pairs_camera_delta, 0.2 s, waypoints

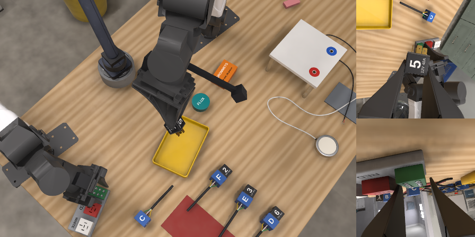R -190 184 886, 69 47 54, 33 -88 34, 38. L -6 4 714, -29 69 66, -39 55 -74, 27. Camera 1724, 1 -36 -93

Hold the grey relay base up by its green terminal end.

R: position x=+0 y=+0 z=+0 grip=-2 | L: position x=+0 y=+0 z=+0 rotation rx=+0.0 ry=-0.1 rz=-0.1 grip=-10
